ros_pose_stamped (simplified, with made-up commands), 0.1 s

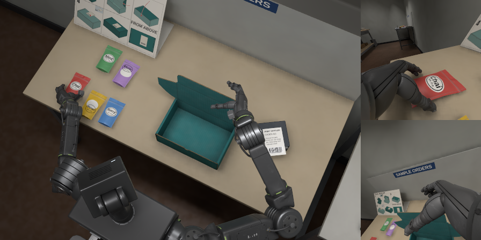R 540 -60 476, 5 86 -51, 100 -9 -4, 81, tips 13 -10 103, 18 89 104, 3 90 105, -11 90 102, -24 88 86. L 422 583 18, 58 8 -81, 5 -100 -6, 78, tips 13 6 104, 20 -85 105, 5 -84 105, -8 -34 56, -17 -33 50. Base. Camera -37 -278 1927, 28 19 -94, 50 -87 -3
right_pose: {position: {x: 0.5405, y: -0.0604, z: 0.4761}, orientation: {x: -0.647, y: -0.582, z: -0.352, w: 0.345}}
right_gripper: {position: 0.0806}
right_thumb: {thumb_x: 0.0125, thumb_y: -0.0103, thumb_z: 0.1033}
right_index: {index_x: 0.0178, index_y: 0.0890, index_z: 0.1043}
right_middle: {middle_x: 0.0033, middle_y: 0.0896, middle_z: 0.1053}
right_ring: {ring_x: -0.0106, ring_y: 0.0899, ring_z: 0.1022}
right_little: {little_x: -0.0236, little_y: 0.0879, little_z: 0.0858}
left_pose: {position: {x: 0.4221, y: 0.5829, z: 0.0183}, orientation: {x: -0.952, y: -0.016, z: -0.304, w: 0.037}}
left_gripper: {position: 0.0777}
left_thumb: {thumb_x: 0.0128, thumb_y: 0.0057, thumb_z: 0.1044}
left_index: {index_x: 0.0197, index_y: -0.0849, index_z: 0.1054}
left_middle: {middle_x: 0.0052, middle_y: -0.0844, middle_z: 0.1052}
left_ring: {ring_x: -0.0084, ring_y: -0.0336, ring_z: 0.0559}
left_little: {little_x: -0.0173, little_y: -0.0327, little_z: 0.0501}
base: {forward: 0.0000, left: 0.0000, turn_left: 0.000}

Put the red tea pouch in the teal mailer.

right_pose: {position: {x: 0.5404, y: -0.0604, z: 0.4760}, orientation: {x: -0.647, y: -0.582, z: -0.352, w: 0.345}}
left_pose: {position: {x: 0.4221, y: 0.5827, z: 0.0155}, orientation: {x: -0.952, y: -0.016, z: -0.303, w: 0.037}}
left_gripper: {position: 0.0780}
left_thumb: {thumb_x: 0.0127, thumb_y: 0.0059, thumb_z: 0.1044}
left_index: {index_x: 0.0198, index_y: -0.0850, index_z: 0.1054}
left_middle: {middle_x: 0.0052, middle_y: -0.0846, middle_z: 0.1052}
left_ring: {ring_x: -0.0085, ring_y: -0.0336, ring_z: 0.0560}
left_little: {little_x: -0.0170, little_y: -0.0327, little_z: 0.0501}
